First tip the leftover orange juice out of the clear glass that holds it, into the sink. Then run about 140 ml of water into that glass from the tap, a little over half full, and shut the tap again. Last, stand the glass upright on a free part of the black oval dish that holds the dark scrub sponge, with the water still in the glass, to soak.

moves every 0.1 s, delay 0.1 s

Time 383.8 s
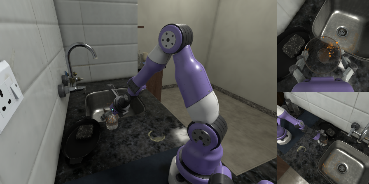C525 R468592386449573545567500575082

R499473500
R497461501500501500460
R491455502501503500460
R482455503501507501460
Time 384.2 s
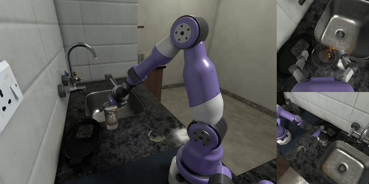C525 R467578386450573546568500574082

R469463505502513502460
R459474506503517502460
R456484504504518503460
R459490501504517503460
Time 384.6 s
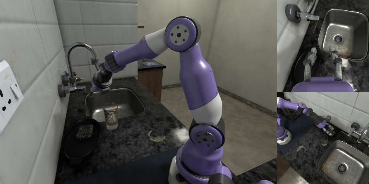C525 R453564388459570558581500558036

R469494500503513502471
R481497499502508501500
R491499500
hold
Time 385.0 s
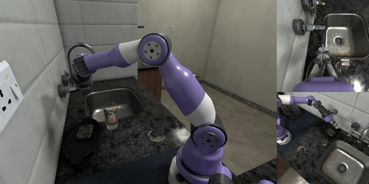C525 R441561388468567566590500544000

hold
hold
hold
R499506501
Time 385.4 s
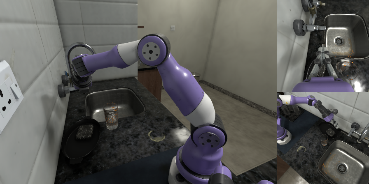C525 R441561388468567567590500544000

R499514502
R498523505500501500500
R497528508
R495522513
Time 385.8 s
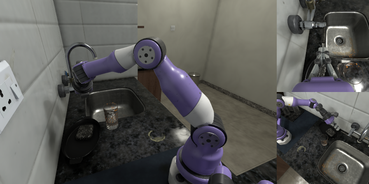C525 R440569390468567567590500543000

R494510517
R495494513
R497481506
R498475505
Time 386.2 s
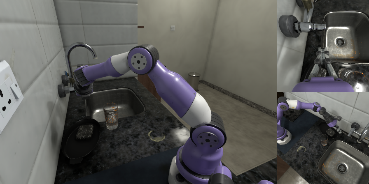C525 R438571395468567567590500543000

R498475507
R498479508
R498485507
R499492504
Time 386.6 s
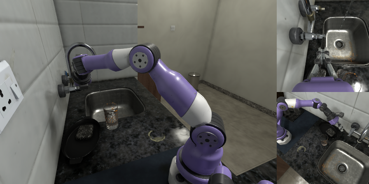C525 R437562398468567567590500543000

R499497501
hold
hold
R502500495501500500540
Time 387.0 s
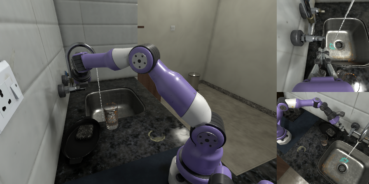C525 R437560399468567567590500543000

R505500489
R512499481500498500500
R521501476499495500540
R530504481499491499540
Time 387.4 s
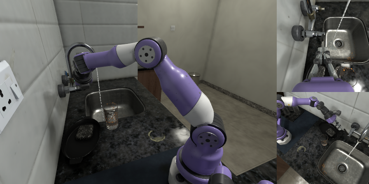C525 R441560392466567567589500545010

R536507489498486499540
R537510495498484499540
R537512498498484499500
R539515494498485499500
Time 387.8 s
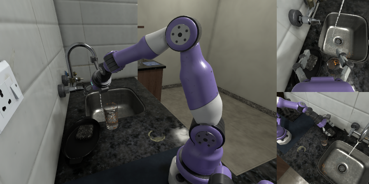C525 R456564388454568557578500563080

R539518488499487499500
R534518483499492499500
R528517481
R519513485500499499500
